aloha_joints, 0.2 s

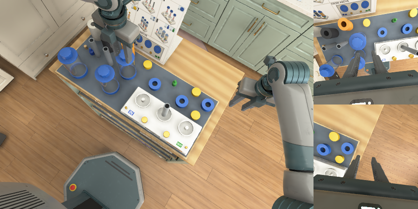R joints 82 39 -80 75 83 -94 20, 720 -318 131, 0 0 -100, 26 -97 0, 39. L joints 105 31 -100 102 102 -85 69, 598 133 229, 0 0 -100, 0 -100 0, 40. Torso joints 801. Base. Camera 350 -139 785, 28 13 -95, 55 -83 5
[1.841, 0.549, -1.754, 1.779, 1.784, -1.482, 1.196, 0.31, 1.438, 0.682, -1.390, 1.307, 1.446, -1.634, 0.353, 0.31, 0.801, 0.000, 0.000, 0.000]

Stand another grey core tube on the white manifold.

[1.818, 0.672, -1.780, 1.762, 1.746, -1.481, 1.057, 0.31, 1.438, 0.682, -1.390, 1.306, 1.445, -1.634, 0.353, 0.31, 0.801, 0.000, 0.000, 0.001]
